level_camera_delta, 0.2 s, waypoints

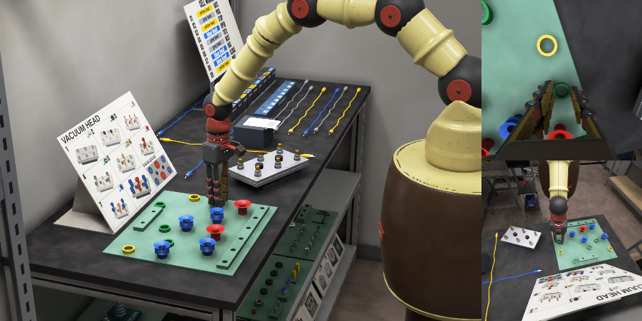R -67 973 1981, 0 100 0, 60 0 80, 30. Camera 1006, 0 40 92, 100 1 0

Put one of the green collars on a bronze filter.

R504471507500501500470
